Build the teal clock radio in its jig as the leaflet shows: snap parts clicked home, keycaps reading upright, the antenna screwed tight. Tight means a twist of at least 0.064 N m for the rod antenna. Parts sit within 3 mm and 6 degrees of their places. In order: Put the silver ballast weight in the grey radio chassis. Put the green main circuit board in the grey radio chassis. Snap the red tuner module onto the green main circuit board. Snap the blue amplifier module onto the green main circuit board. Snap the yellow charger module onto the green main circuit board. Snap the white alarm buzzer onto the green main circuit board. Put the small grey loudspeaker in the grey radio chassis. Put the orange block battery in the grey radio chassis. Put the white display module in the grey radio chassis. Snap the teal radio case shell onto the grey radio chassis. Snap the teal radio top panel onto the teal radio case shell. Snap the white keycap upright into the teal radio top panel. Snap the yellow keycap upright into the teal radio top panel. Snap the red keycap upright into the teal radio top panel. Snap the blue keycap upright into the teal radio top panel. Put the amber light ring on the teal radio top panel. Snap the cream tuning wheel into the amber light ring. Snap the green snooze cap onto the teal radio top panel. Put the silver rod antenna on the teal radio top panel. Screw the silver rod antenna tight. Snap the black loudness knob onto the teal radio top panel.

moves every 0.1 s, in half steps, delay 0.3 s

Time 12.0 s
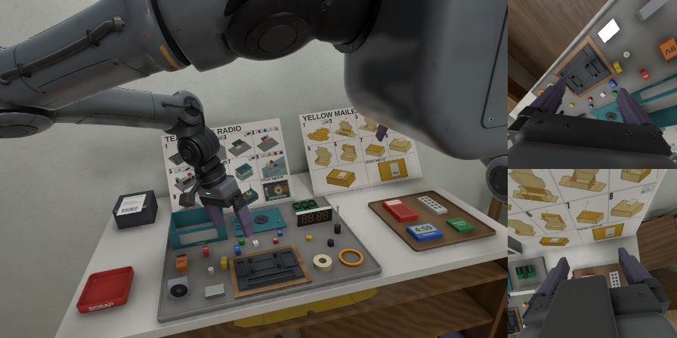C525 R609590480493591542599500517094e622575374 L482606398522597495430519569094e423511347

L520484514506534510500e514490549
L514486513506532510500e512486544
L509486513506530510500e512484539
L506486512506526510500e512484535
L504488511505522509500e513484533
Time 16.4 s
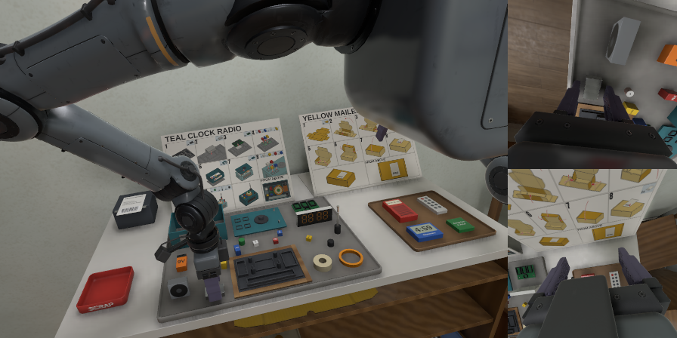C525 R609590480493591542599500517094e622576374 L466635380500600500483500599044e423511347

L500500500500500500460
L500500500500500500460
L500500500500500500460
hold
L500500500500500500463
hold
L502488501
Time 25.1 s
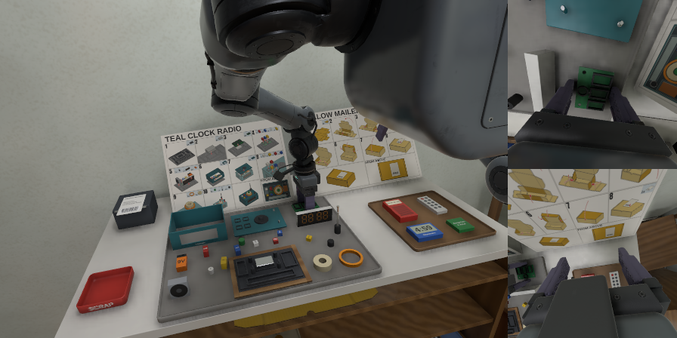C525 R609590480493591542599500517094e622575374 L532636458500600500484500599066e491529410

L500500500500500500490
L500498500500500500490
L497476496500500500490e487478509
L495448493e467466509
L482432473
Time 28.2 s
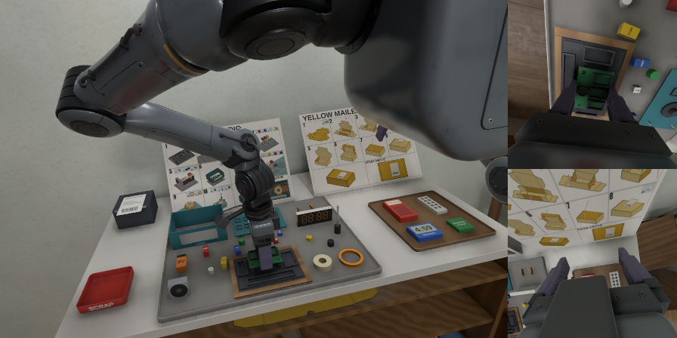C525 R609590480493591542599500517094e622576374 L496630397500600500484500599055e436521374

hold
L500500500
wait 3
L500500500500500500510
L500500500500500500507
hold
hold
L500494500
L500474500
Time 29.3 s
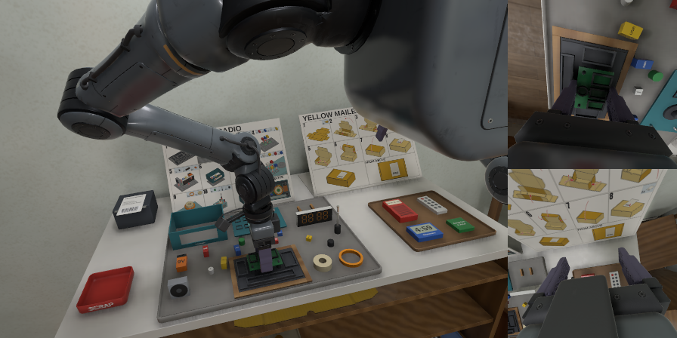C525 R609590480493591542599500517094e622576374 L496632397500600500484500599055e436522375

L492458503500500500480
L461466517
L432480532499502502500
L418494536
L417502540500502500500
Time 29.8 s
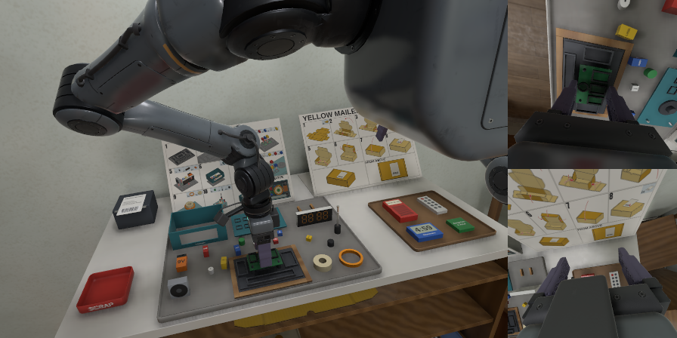C525 R609590480493591542599500517094e622576374 L495627397500600500484500599048e435520374

L414508541
L412510540500502500500e489482486
L417514538500504500500
L428514534
L447514523
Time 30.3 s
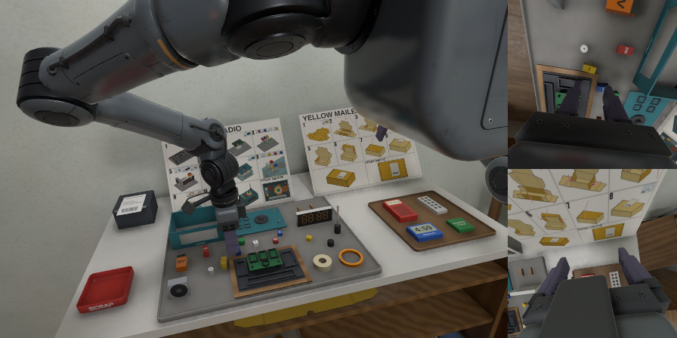C525 R609590480493591542599500517094e622576374 L474625406500600500485500599042e429513366

L464514516502502501500
L483510507
hold
L500500500
hold
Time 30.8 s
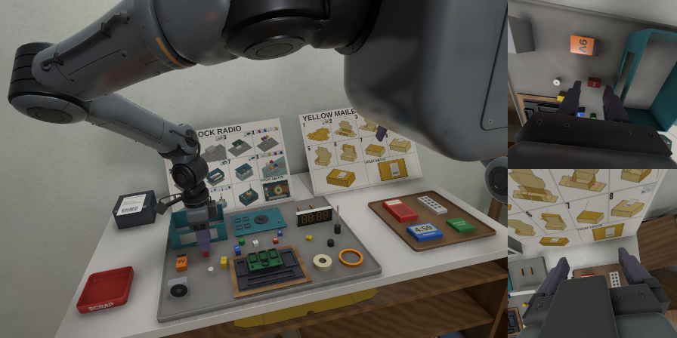C525 R609590480493591542599500517094e622576374 L456629414500600500488500599042e428512365

L500502500500498500500
L500516500500494500500
L503530499500490500500
L503528499
L500518500
L498510499
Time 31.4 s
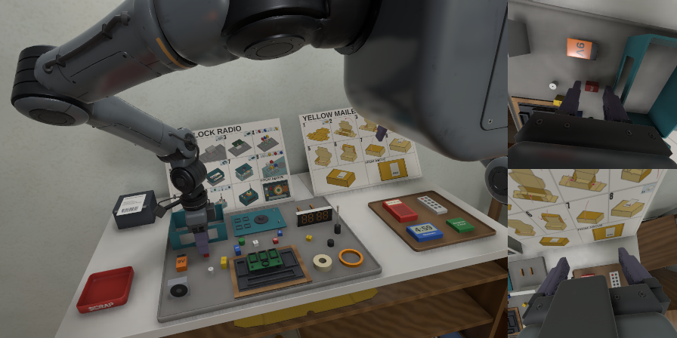C525 R609590480493591542599500517094e622576374 L456632414500600500485500599042e428513365

hold
hold
L501498503500500500460
L499498502500500500460
L500500500500500500460
hold
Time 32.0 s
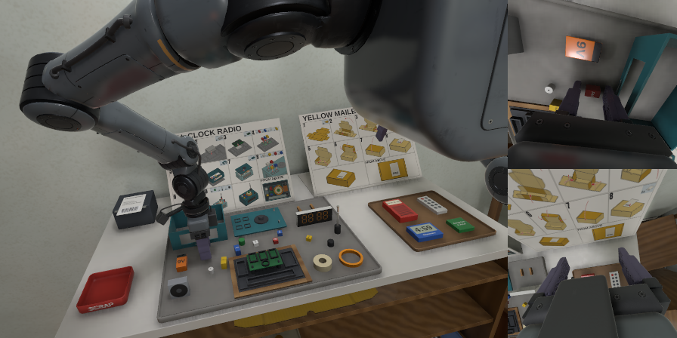C525 R609590480493591542599500517094e622576374 L456636414500600500483500599042e430515366

L500500500500500500466
hold
L502494501
L505472498
L515450492
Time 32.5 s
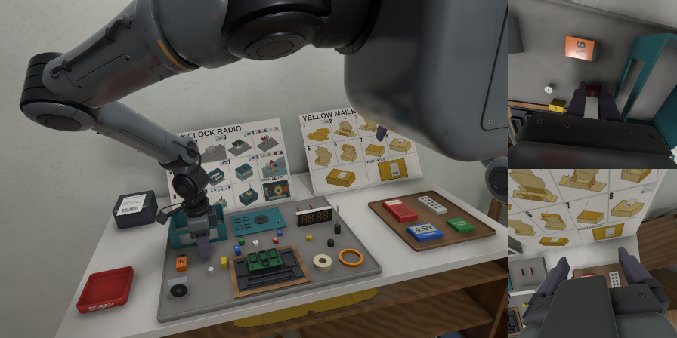C525 R609590480493591542599500517094e622576374 L456635414500600500483500599025e430515366

L542448478
L571458463e495482497
L588472455
L590484456
L586496455
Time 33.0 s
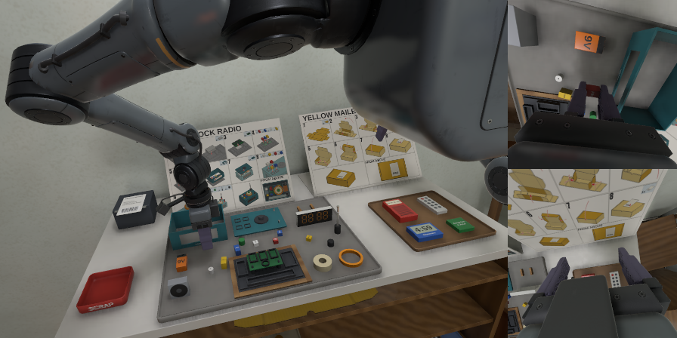C525 R609590480492591542599500517094e622576374 L460627412500600500483500599025e428512364

L579504460
L559512469
L538516481
L518510491
hold
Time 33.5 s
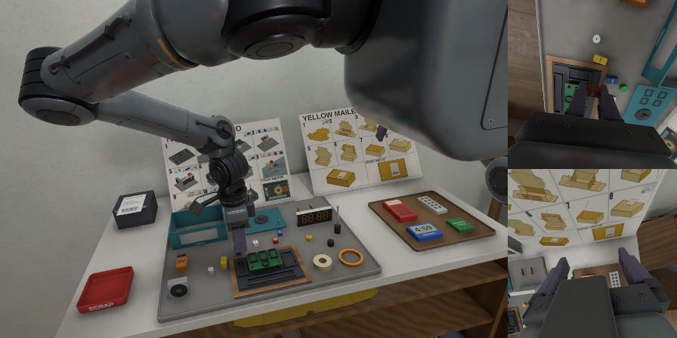C525 R609590480493591542599500517094e622576374 L484623401500600500483500599025e430514368

hold
hold
L500502500497500501500
L500506500494500508500
L499508502489500515500
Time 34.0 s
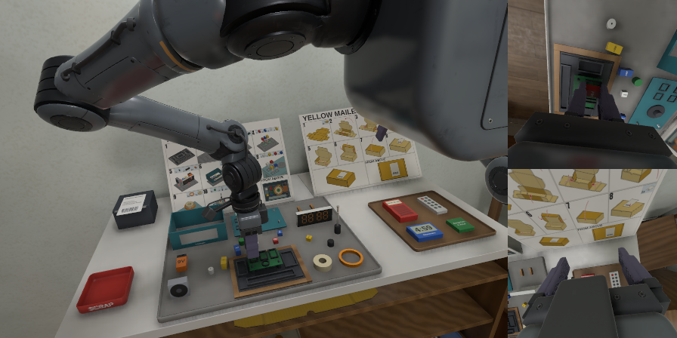C525 R609590480493591542599500517094e622576374 L489625398500600500483500599025e432517370

L499508502492500512500
L500508500497500505500
L500506500
L505504504
L505504504506500492500
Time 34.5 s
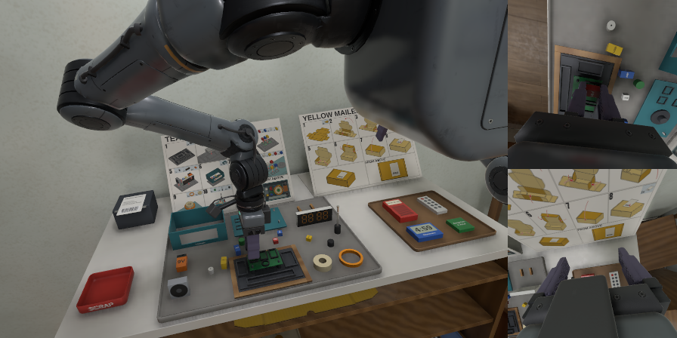C525 R609590480493591542599500517094e622576374 L489627398493600495483504598025e436519377

L500502500512500484500
L498504499511500487500
L498508499
L500510500
L498516499
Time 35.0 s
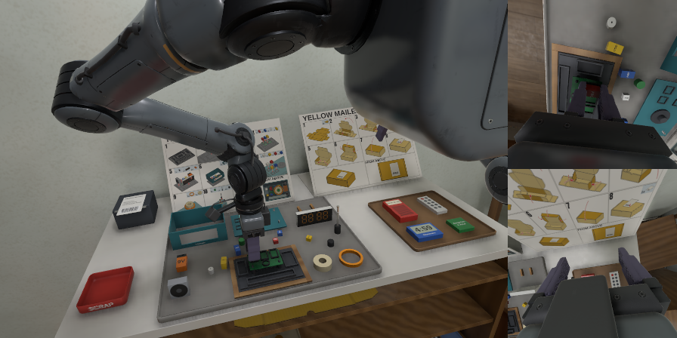C525 R609590480493591542599500517094e622576374 L489628398498600498483501599025e434519373

hold
L498516499
hold
hold
L498510499
L498504499500500500510
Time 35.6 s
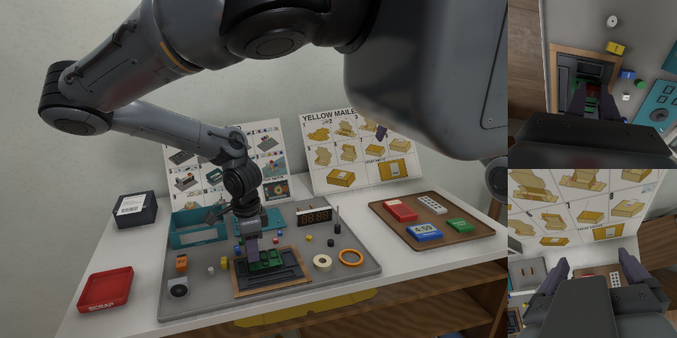C525 R609590480493591542599500517094e622576374 L489629398500600500483500599025e433519370

L498504499500500500507
hold
hold
L500496500
L500472500e496482503
L496452505
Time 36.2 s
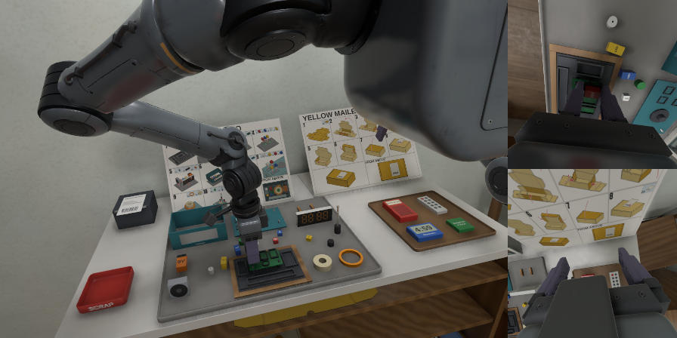C525 R609590480493591542599500517094e622576374 L489629398500600500483500599032e432519370

L476454526500496500500
L457472548500492500500
L450506558500490500500
L454538554498490499500
L472548535
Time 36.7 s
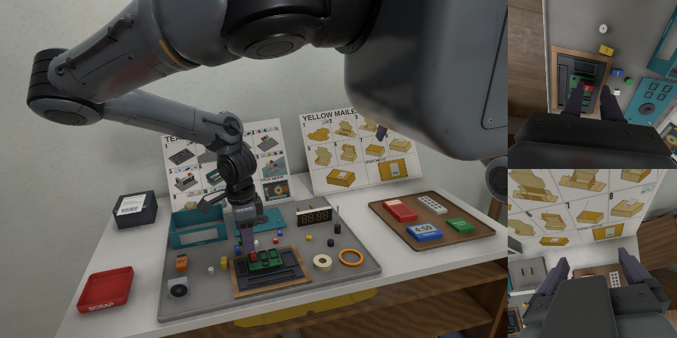C525 R609590480493591542599500517094e622576374 L485620402500600500481500598032e431514369

L488540516500498500500
L496524505
hold
hold
hold
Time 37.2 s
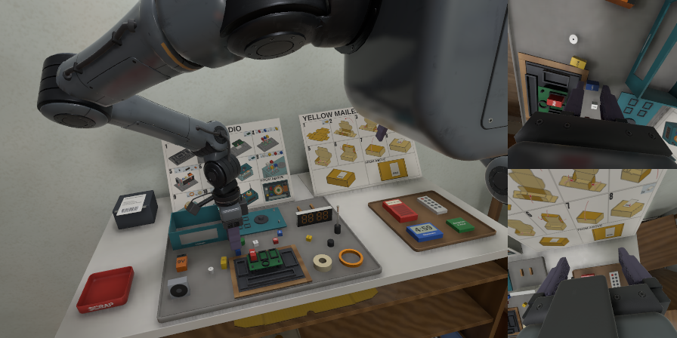C525 R609590480493591542599500517094e622576374 L477629412501600499476501597032e432516371

L500514500
L499530502502500501500
L500530500
L501520498500500500468e508506511
L500510500
hold
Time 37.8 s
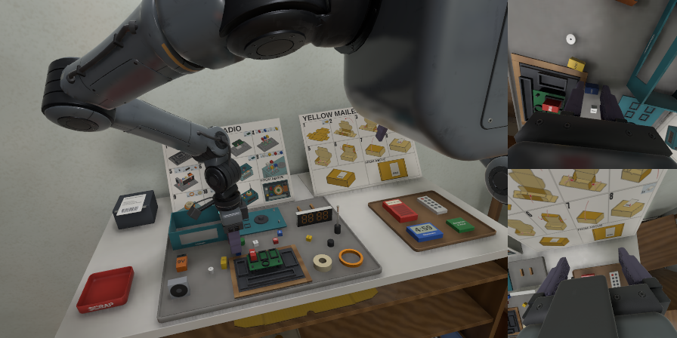C525 R609590480493591542599500517094e622576374 L477633412500600500476500597032e433518372

hold
hold
hold
L500496500
L503472499500506500500
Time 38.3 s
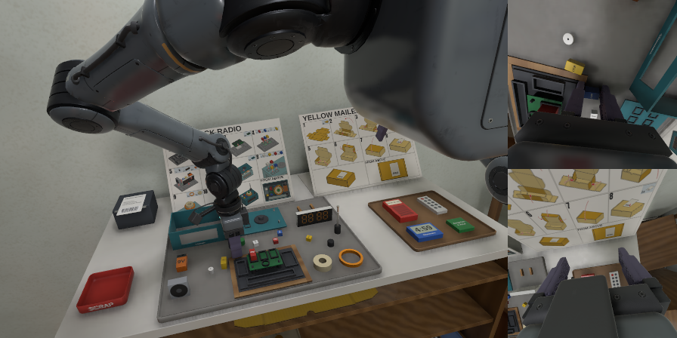C525 R609590480493591542599500517094e622576374 L477635412500600500476500597026e434519373

L503448499500516500500
L507442495500542500500
L513450491500568500500
L519462489499580502500
L519472489499580502500e501480512
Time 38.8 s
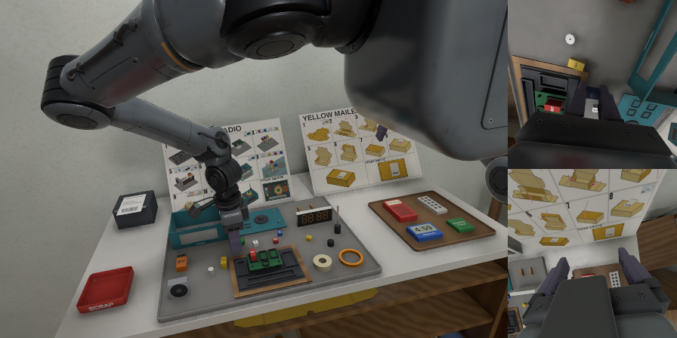C525 R609590480493591542599500517094e622576374 L477630412500600500481500598025e432516372

L517482488500580500500e502484510
L516486490500580500500e500484509
L517488488500580500500
L519490489498580499500
L517494488498580499500
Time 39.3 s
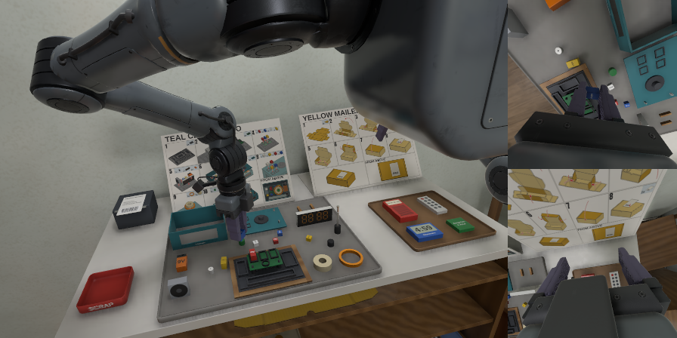C525 R609590480493591542599500517094e622576374 L481620409500600501550500586025e431510373

L516496490500580500500
L516498490500580500500
L518498491500580500500e507490517
L519500489500580500500e506490516
L517502488500580500500e508496515
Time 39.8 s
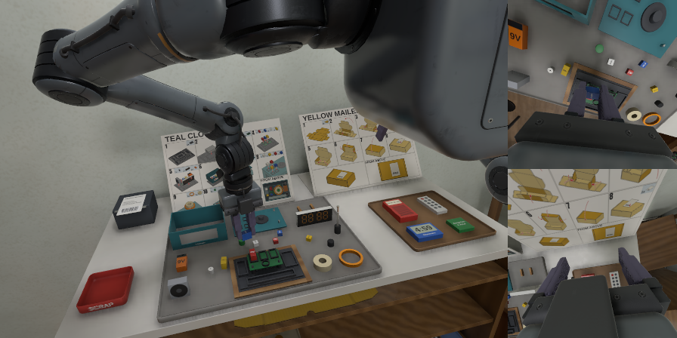C525 R609590480493591542599500517094e622576374 L486617406500600500596500527025e432508375

L515504487500580500500e507494514
L516506490501580498500
L518508491500580500500
L517512488500580500500
L516516490500578500500e509514509
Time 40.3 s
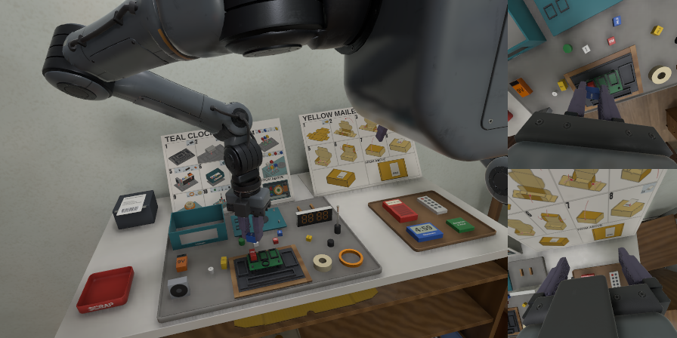C525 R609590480493591542599500517094e622576374 L491618403500600500588500453025e434506379

L514520489500572500500e506518505
L512524493500554500500e510520507
L507526495500536500500e508516506
L504516497500518500500
L501506498500506500500
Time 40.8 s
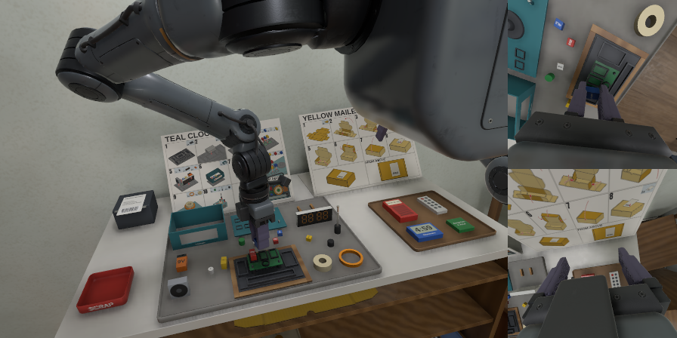C525 R609590480493591542599500517094e622576374 L495622400500600500533500406025e437509383

hold
hold
L500500500
L500504500495500506500
L502506501489500513500
L505508504489500513500
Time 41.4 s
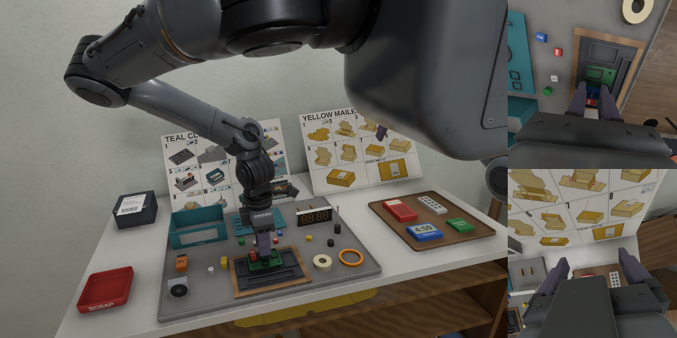C525 R609590480493591542599500517094e622576374 L496625399500600500517500401025e438511384

L501508503
L500508500
L501504503
L504502506504500497500
L501502503508500488500
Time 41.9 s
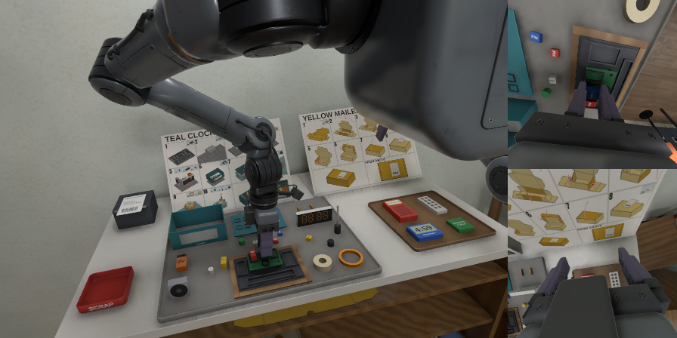C525 R609590480493591542599500517094e622576374 L497627400493600494517495402025e444513391

L497504501511500485500
L498506499509500491500
L500510500
L500512500
L500516500
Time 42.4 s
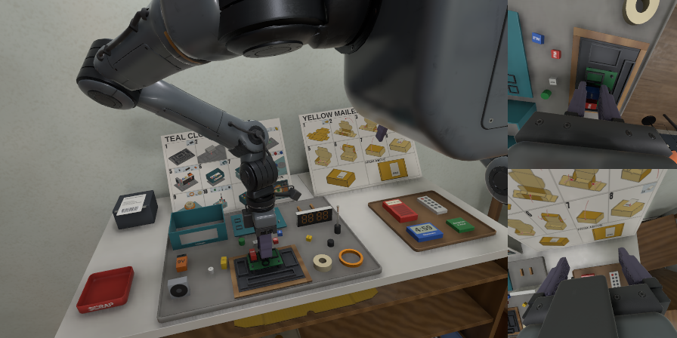C525 R609590480493591542599500517094e622576374 L497628400499600498516498401025e440513386

hold
hold
L500508500
L500504500500500500510
L500502500500500500507
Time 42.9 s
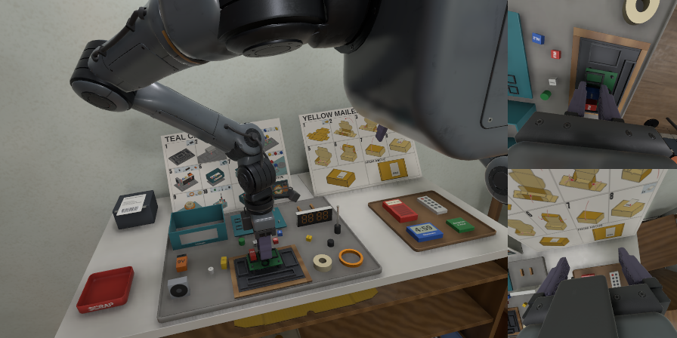C525 R609590480493591542599500517094e622575374 L497628400500600500516500401025e440513385

hold
hold
hold
hold
L498496499500500500510
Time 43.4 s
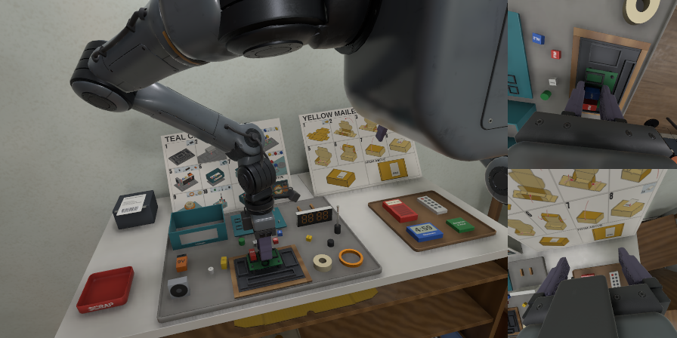C525 R609590480493591542599500517094e622576374 L497629400500600500516500401035e439513385

L498478499
L496458500
L472452502500504500500
L445460505500508500500
L425488504500510500500
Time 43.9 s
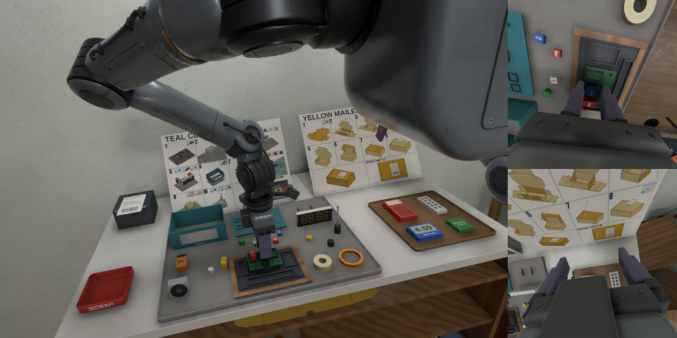C525 R609590480493591542599500517094e622576374 L496625400500600500516500401032e439512384

L418518505498510499500e466500437
L422536505498510499500
L432542503500510500500
L450536503
L468528502502504501500
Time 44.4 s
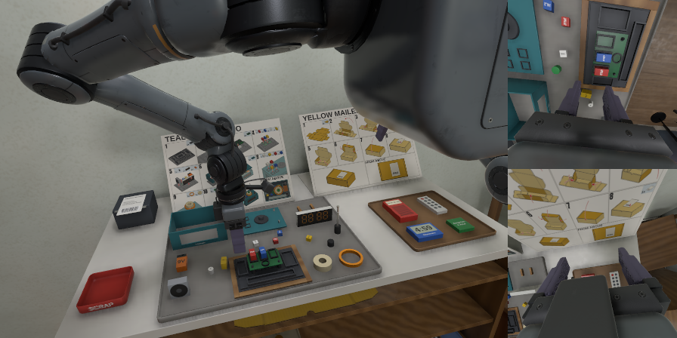C525 R609590480493591542599500517094e622575374 L479622401500600499509499400042e430506372

L486516502
hold
hold
hold
L502516501500502500500
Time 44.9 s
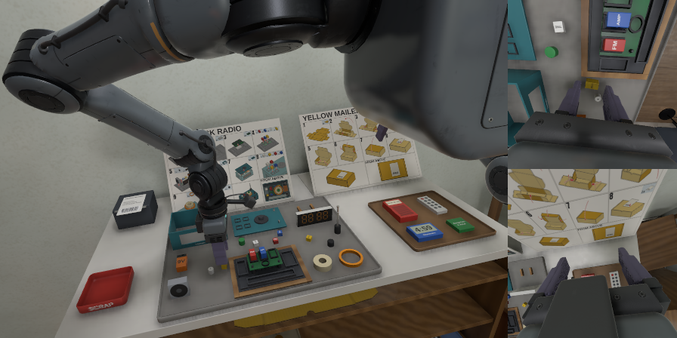C525 R609590480493591542599500517094e622575374 L470629401500600500504500400042e428508367

L502530501500506500500
L502530501
L502520501500500500460
L500510500500500500460
L500502500500500500460
L500500500
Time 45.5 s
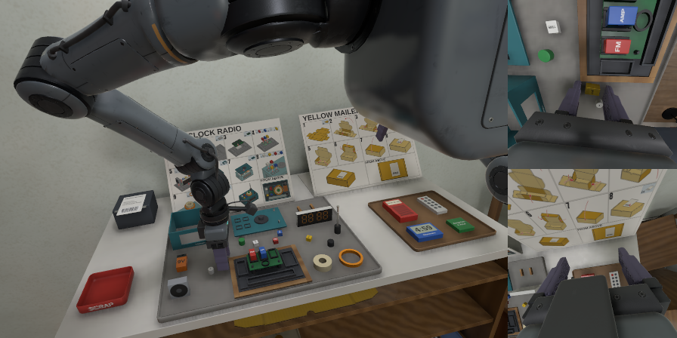C525 R609590480493591542599500517094e622575374 L470635402500600500501500400042e429510369

hold
L500500500500500500472
L500496500500498500500
L502472501500490500500
L506448501500478500500
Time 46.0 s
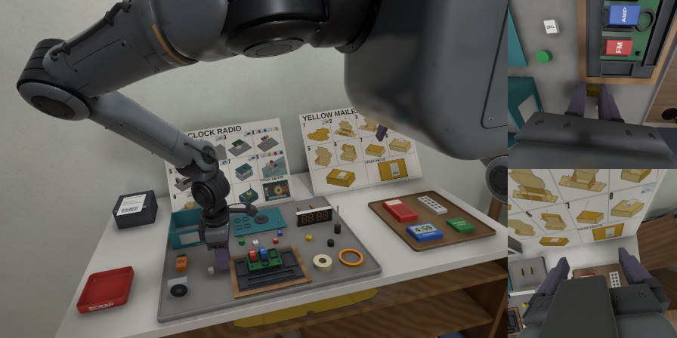C525 R609590480493591542599500517094e622575374 L470635402500600500501500400025e430511369

L516440499500452500500
L525444499500430500500
L529456500498422499500e497488501
L527468500498418499500e504492511
L527478500499418502500
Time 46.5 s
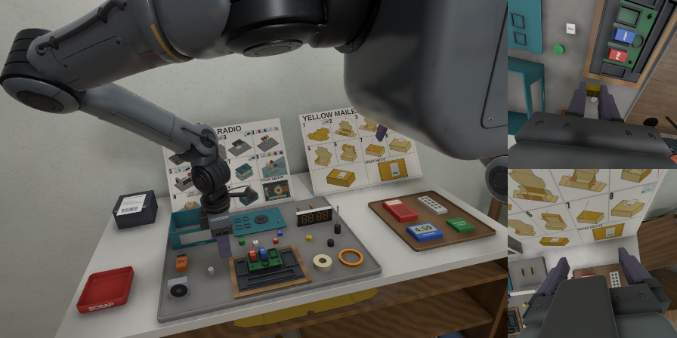C525 R609590480493591542599500517094e622575374 L472625401500600500528500404025e428508366

L528484498499418502500
L529488499500418500500
L529490500500418500500
L528494498500418500500
L528496498500418500500
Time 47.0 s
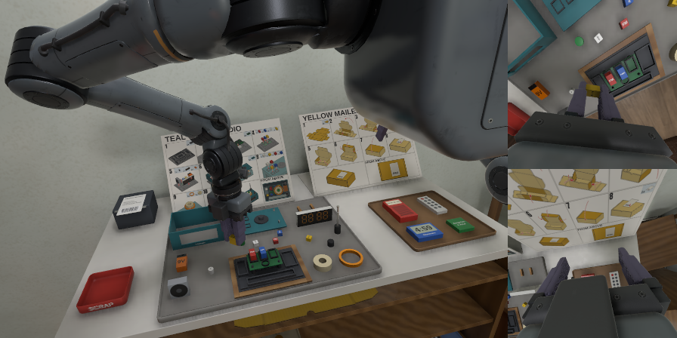C525 R609590480493591542599500517094e622576374 L480617401500600500587500451025e428507367

L527498500500418500500e508510515
L527500500500420500500e511510519
L527502500500420500500e512514517
L529504499500418500500e514516518
L529506499500418500500e514518518
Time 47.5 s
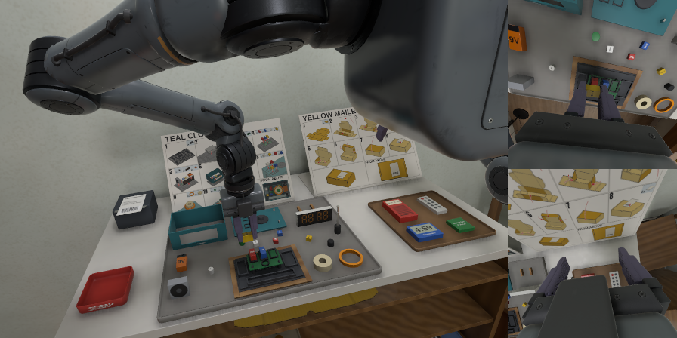C525 R609590480493591542599500517094e622576374 L488616401500600500596500526025e430510370

L527510500500418500500e515520516
L527512500500418500500e515524514
L527514500500418500500e517524515
L525520499500420500500e518526513
L525522499500426500500e517528510
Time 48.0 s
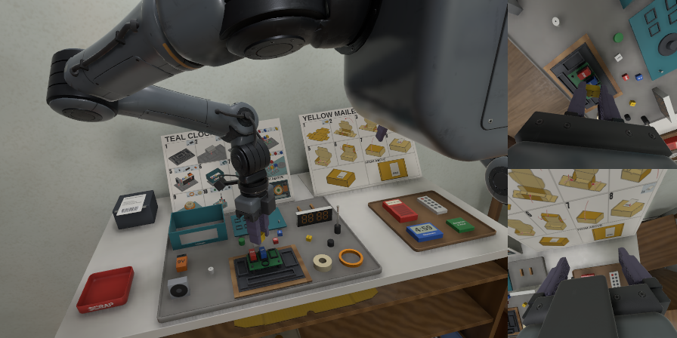C525 R609590480493591542599500517094e622576374 L495618401500600500551500586025e434515375

L521526499500444500500e515524510
L512528499500464500500
L504518500500482500500
hold
hold
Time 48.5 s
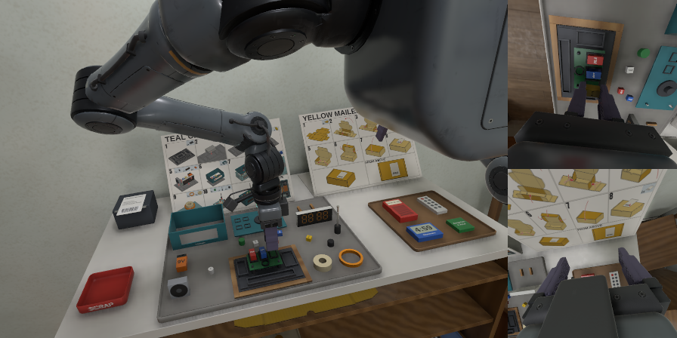C525 R609590480493591542599500517094e622576374 L502624401500600500489500599025e438522378

hold
L500502500496500503500
L498506499489498513500
L498508499490498515500
L500510500
L500508500
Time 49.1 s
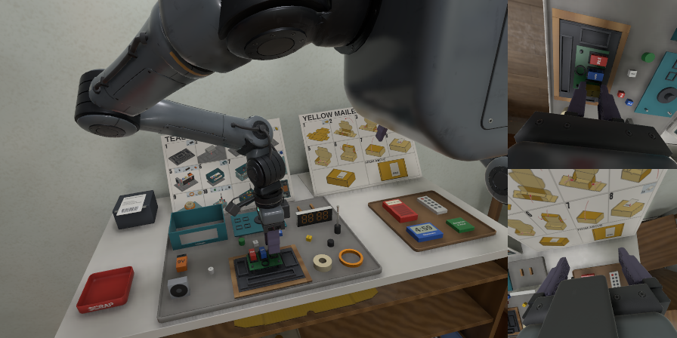C525 R609590480493591542599500517094e622576374 L502625400499600499484501599025e440523379

L503504504
L505502504503500495500
L502502501509500486500
L500504500511500485500
L500508500
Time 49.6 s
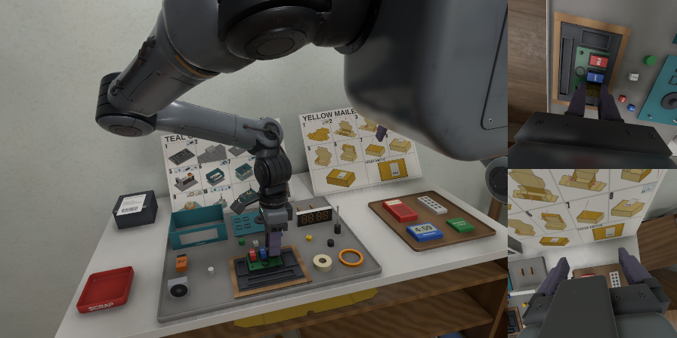C525 R609590480493591542599500517094e622576374 L502627401492600495483504598025e445526385

L500510500
L498514499
L499516497
hold
hold
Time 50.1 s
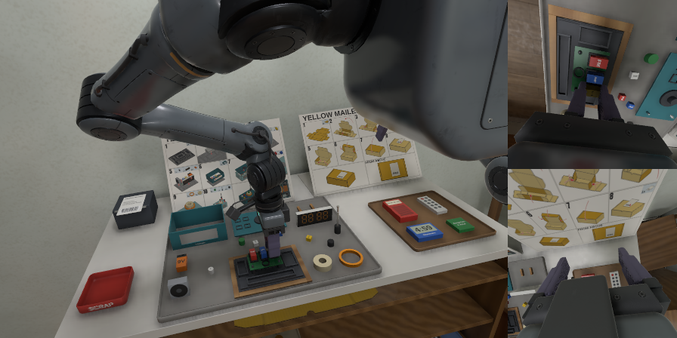C525 R609590480493591542599500517094e622576374 L502628401500600500483500599025e440525378

L498510499
L498504499500500500510
L498502499500500500507
hold
hold
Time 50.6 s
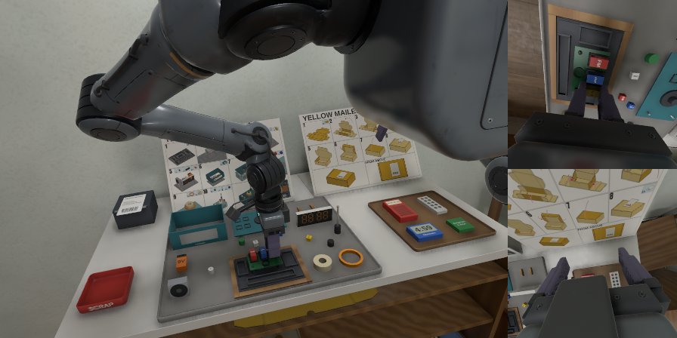C525 R609590480493591542599500517094e622576374 L502628401500600500483500599025e440525378

L500496500
L496472498500502500500
L489446499500506500500
L466446497500518500500
L445462494500530500497
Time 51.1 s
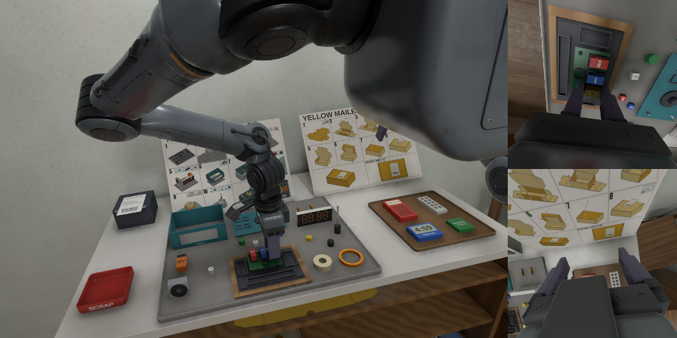C525 R609590480493591542599500517094e622576374 L502628400500600500484500599032e439525378

L435484491500536500500
L433502492500538500500
L435514493500538500500e476476457
L435520493500538500500
L434524495500538500500
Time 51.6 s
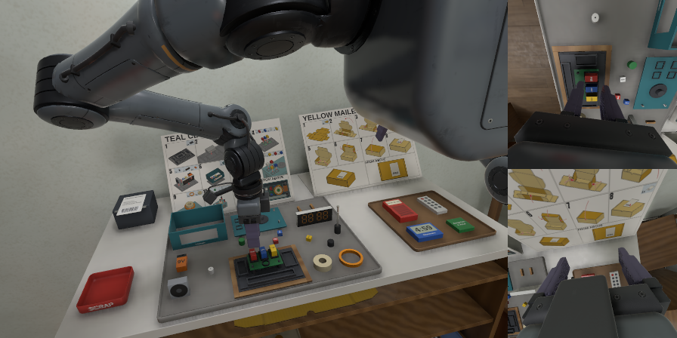C525 R609590480493591542599500517094e622576374 L491618399500600500504500600032e431516370

L433530492500536500500
L435534491500536500500
L441534494500534500500
L453530495502526501500
L469526496502518501500
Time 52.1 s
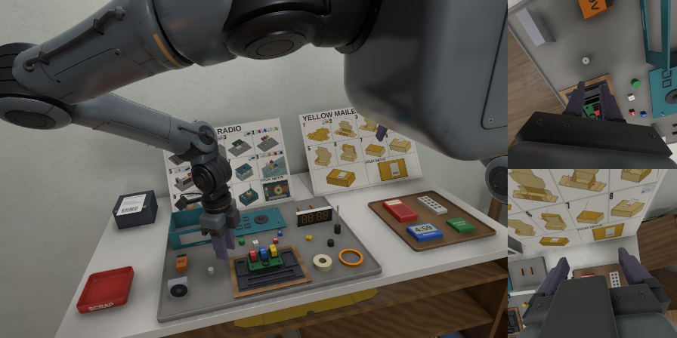C525 R609590480493591542599500517094e622576374 L471624397500600500542500591029e426512358

L484516497500510500500
L496504500500504500500
L500500500
hold
hold
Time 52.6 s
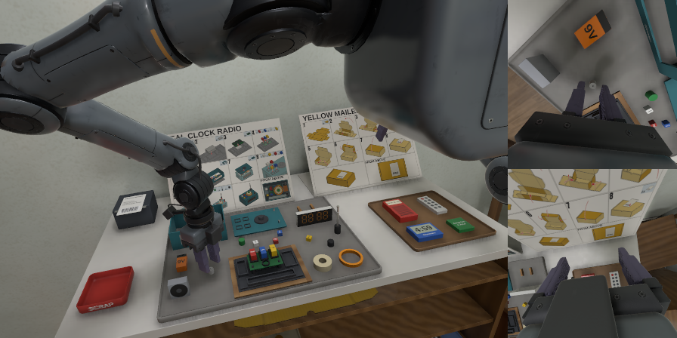C525 R609590480493591542599500517094e622576374 L462631396500600500558500582029e425512354

hold
L500512500
L502522501
L502522501
L499516502
hold
L500502500
